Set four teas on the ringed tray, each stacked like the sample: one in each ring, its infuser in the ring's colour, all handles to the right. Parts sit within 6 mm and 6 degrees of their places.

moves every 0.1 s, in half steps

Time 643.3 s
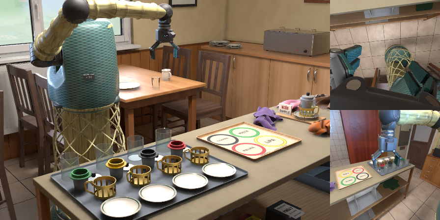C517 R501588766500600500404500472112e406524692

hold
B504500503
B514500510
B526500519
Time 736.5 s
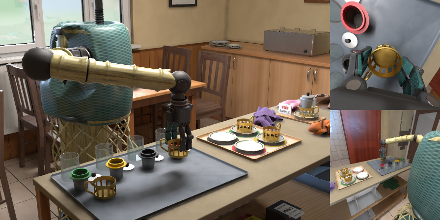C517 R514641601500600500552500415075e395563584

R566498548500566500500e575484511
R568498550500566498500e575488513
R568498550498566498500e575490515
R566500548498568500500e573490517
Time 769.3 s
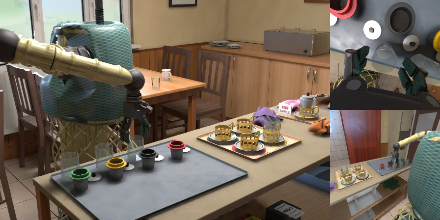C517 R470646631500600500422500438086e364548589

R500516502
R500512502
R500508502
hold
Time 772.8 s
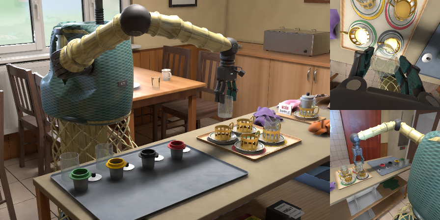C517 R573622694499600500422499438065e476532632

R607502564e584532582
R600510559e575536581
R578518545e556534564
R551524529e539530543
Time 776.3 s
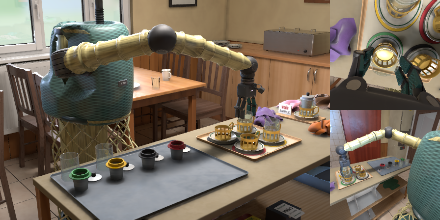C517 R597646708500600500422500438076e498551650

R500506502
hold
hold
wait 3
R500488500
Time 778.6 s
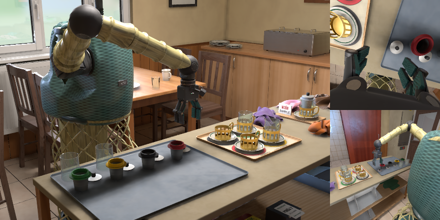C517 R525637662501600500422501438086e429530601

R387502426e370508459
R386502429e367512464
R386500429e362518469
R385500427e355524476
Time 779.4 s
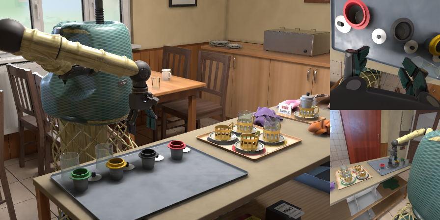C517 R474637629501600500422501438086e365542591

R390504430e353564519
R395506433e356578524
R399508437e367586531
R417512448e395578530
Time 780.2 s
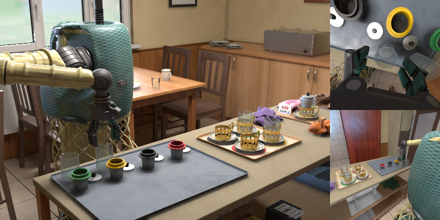C517 R442641609501600500422501438086e322568600

hold
hold
hold
R498512500
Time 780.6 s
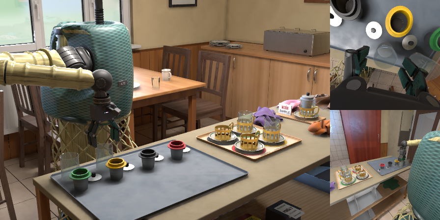C517 R442641609500600500422500438086e323568600

R496524499
R496528499
R498524500
R500520502
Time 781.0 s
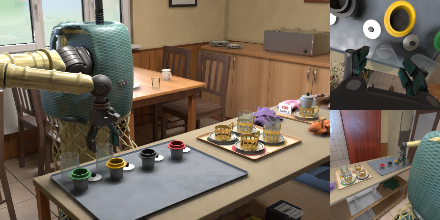C517 R441646609500600500422500438086e323569600

R500516502
R502510500
R502504500
hold
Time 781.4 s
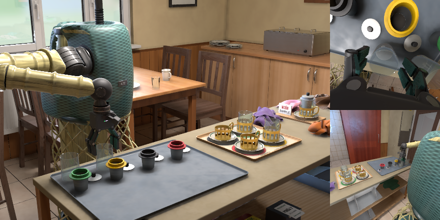C517 R441649609500600500422500438086e323569600

R500500502500500500475
hold
hold
hold
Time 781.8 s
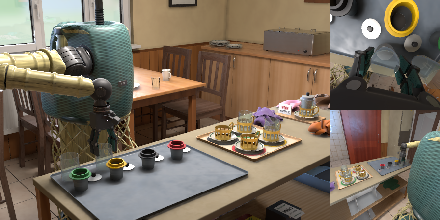C517 R441649609500600500422500438065e323569600

hold
hold
R500490502
R502476502
R510450502
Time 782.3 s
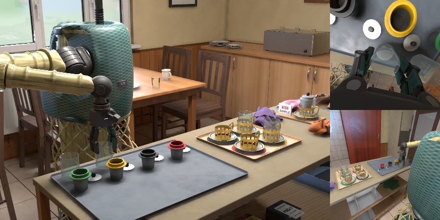C517 R441646609500600500422500438065e323569600

R523426507
R549414517
R577418525e583414477
R600436531e609406473
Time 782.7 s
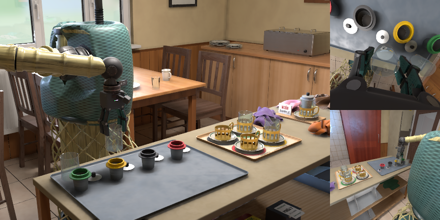C517 R454628613500600500422500438065e333556597

R610458534e626406479
R617476537e637416483
R622488540e644432488
R625496539e645446494
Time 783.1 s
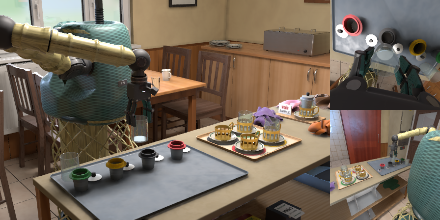C517 R479624620499600500422499438065e363537593

R625500539e644458500
R625500539e641468507
R625498539e635474512
R625500539500500498500e634482518
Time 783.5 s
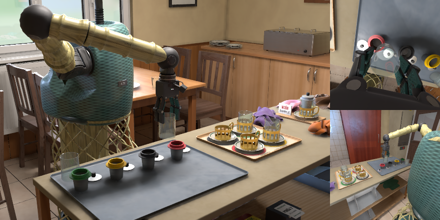C517 R506624629499600500422499438065e394529594

R625500539e631488522
R625500539e628494527
R625500539e622498532
R625500539e619506536
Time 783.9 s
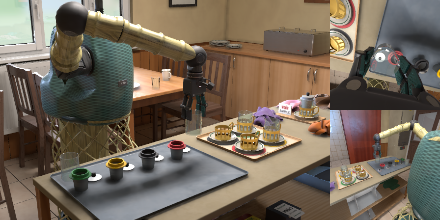C517 R530624636499600500422499438065e422527600

R625502539e618510541
R625500537e614514545
R625500537e609518548
R625502537e609524554
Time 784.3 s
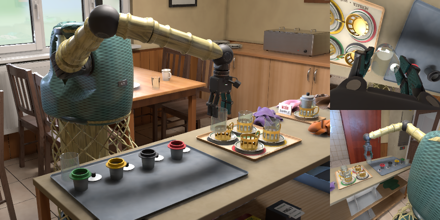C517 R560623646499600501422499438065e448530610

R623502536e606526559
R619506534e600532559
R612508533e592534561
R589512527e572532550
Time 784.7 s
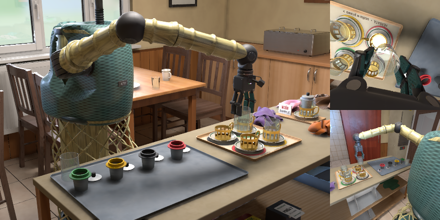C517 R584625653499600501422499438065e470537622

R563512517e550526535
R535512507
R516512500
hold
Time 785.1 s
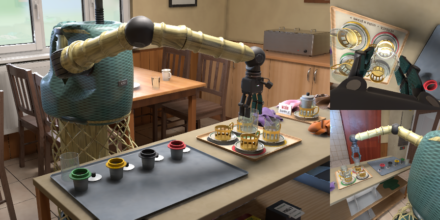C517 R591628655500600500422500438065e478541628

hold
hold
R502510498
R502524498
R504530499
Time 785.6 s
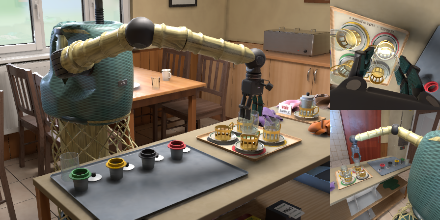C517 R592630655500600500422500438065e478543628

R502528500
R500536500e506520497
R500546500e507528495
R500546500e508526497
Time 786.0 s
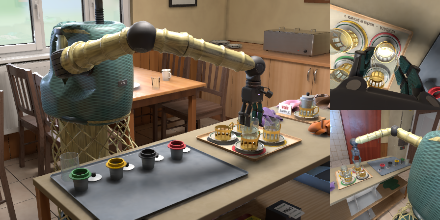C517 R592638654500600500422500438065e480547628

R500536500e506520497
R498530500
R500522500
R500516500
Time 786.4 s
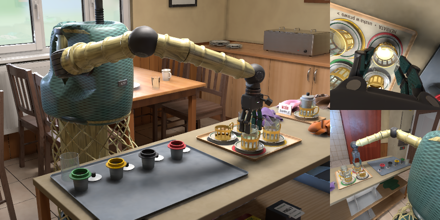C517 R592645654500600500422500438065e481551627

R500508502
hold
hold
R502500500500500500500
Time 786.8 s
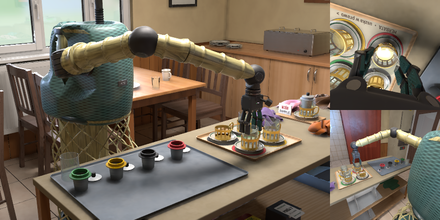C517 R592646654500600500422500438065e481551627

hold
hold
hold
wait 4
R500500500500500500521
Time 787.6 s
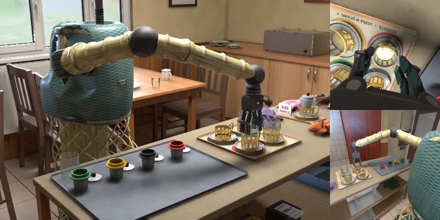C517 R592646654500600500422500438065e481551627

R500502500
R498506500
hold
R498502502
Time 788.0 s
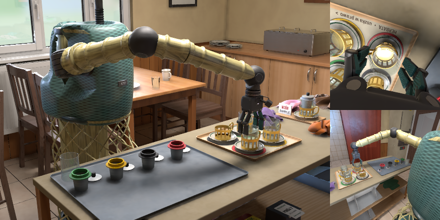C517 R592646654500600500422500438086e481551627

hold
hold
hold
R500488500
R498476498
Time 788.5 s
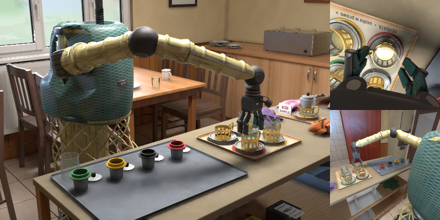C517 R592646654500600500422500438086e481550627

R483464493
R461462486e464468475
R427468473e436462453
R399476463e416460438
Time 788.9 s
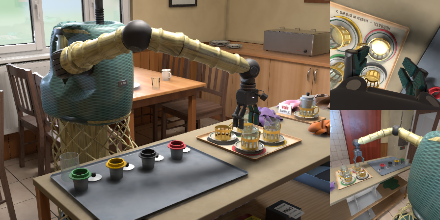C517 R584639651500600500422500438086e473543622

R384486455e401460434
R380492454e397468437
R378498454e394476440
R378500454e392480444
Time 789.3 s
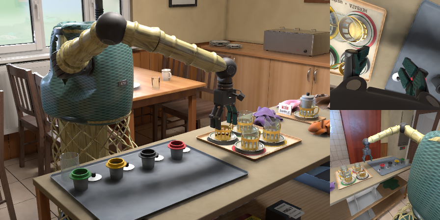C517 R558637642501600500422500438086e450536608

R378500454e391482450
R375502452e388486455
R378502454e386492459
R378502454e383496463
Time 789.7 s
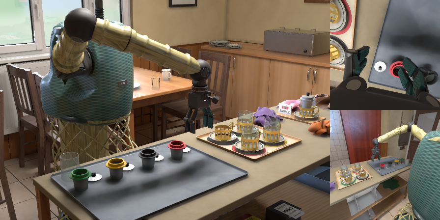C517 R532637632501600500422501438086e426532599

R377500452e377500466
R377500452e374506471
R378500454e371510477
R378502454e366516482
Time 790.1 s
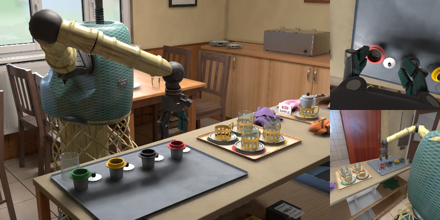C517 R509637623501600500422501438086e397534592

R377502452e365522488
R377502452e362530495
R378500454e359538502
R378500454e358548508
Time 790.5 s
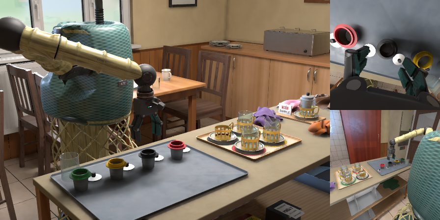C517 R479637612501600500422501438086e367540591

R378502454e354560514
R378502454e356568524
R382502455e365578531
R386502457e368594537
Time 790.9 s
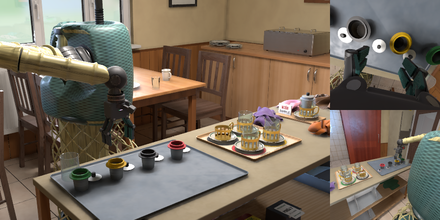C517 R453637602501600500422501438086e335555597

R392502458e381602543
R397504461
R399504463
R401506463
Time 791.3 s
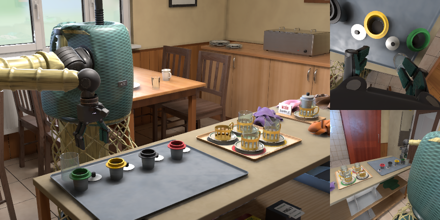C517 R430637594501600500422501438086e310581607

R408510466e432614557
R425514471e455582547
R448514480e473552533
R472512490e487532518
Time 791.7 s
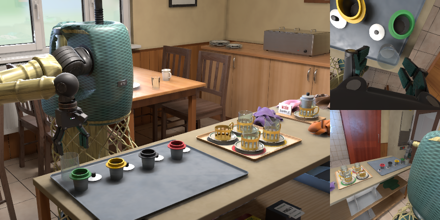C517 R414640588501600500421501438086e299602618

R488508498
hold
R500500500500500502500
hold
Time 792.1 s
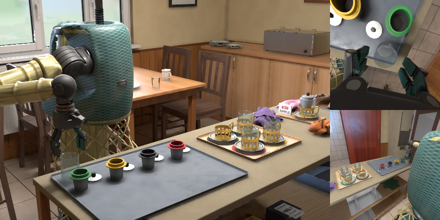C517 R413641587500600500421500438086e298603619

hold
R500512500
R502524500
R502528500
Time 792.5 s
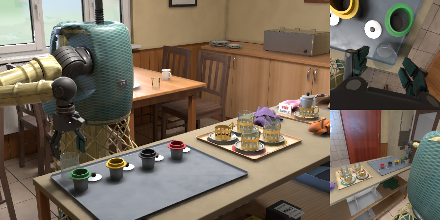C517 R413644587500600500421500438086e298603619

R500522500
R500516500
R500512502
R502508502
